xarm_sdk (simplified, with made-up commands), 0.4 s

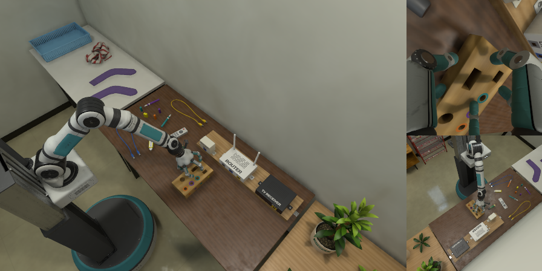R 596 -326 832, 26 -33 -91, -32 -91 24, 90, tips 0 -53 147, 50 -17 147, 31 43 147, -31 42 147, -52 -24 146. Base. Camera 195 -903 2049, 39 46 -80, 72 -70 -5
arm.set_servo_cartesian([596.5, -326.3, 831.5, 164.9, -20.0, -14.1])
arm.set_gripper_position(482)
arm.move_thumb(0.0, -52.9, 146.6)
arm.move_index(50.0, -16.5, 146.8)
arm.move_middle(31.3, 42.6, 146.8)
arm.move_ring(-31.4, 42.3, 147.0)
arm.move_little(-51.9, -24.4, 146.4)
base.move(0.0, 0.0, 0.0)

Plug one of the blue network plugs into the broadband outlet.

arm.set_servo_cartesian([596.8, -344.0, 832.0, 164.6, -20.2, -13.9])
arm.set_gripper_position(484)
arm.move_thumb(0.0, -52.7, 146.9)
arm.move_index(50.4, -16.9, 147.0)
arm.move_middle(31.6, 42.6, 147.0)
arm.move_ring(-31.6, 42.6, 147.0)
arm.move_little(-49.0, -13.3, 146.2)
base.move(0.0, 0.1, 0.0)
